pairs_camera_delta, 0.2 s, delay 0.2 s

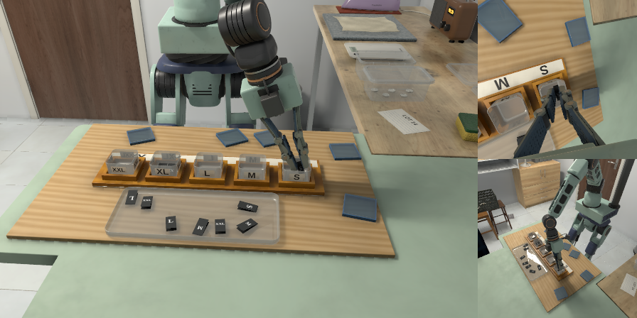R 115 1 762, 38 78 50, 92 -27 -27, 10. Base. Camera 492, 0 -83 -56

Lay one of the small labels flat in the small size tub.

position x=+0 y=+0 z=+0 grip=+15 | base forward=+0 left=+0 turn_left=+0.0
